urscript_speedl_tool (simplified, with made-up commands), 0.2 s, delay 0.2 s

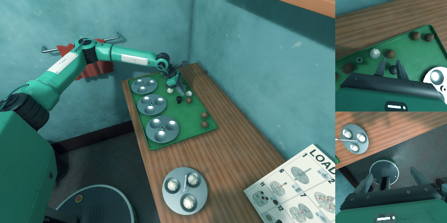R -62 404 -32, 0 100 0, 16 0 -99, 110. L 63 622 710, 51 85 -13, -23 -1 -97, 30. Base. Camera 706, -3 74 67, 100 4 0

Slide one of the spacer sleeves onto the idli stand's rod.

right: speedl(in_tool([0.000, 0.000, 0.000, 0.00, 0.00, 0.00]), a=5)
right: rq_move(0)
left: speedl(in_tool([-0.019, -0.199, -0.003, -0.11, 0.00, 0.11]), a=5)
left: rq_move(186)
set_base([0.000, 0.000, 0.00])
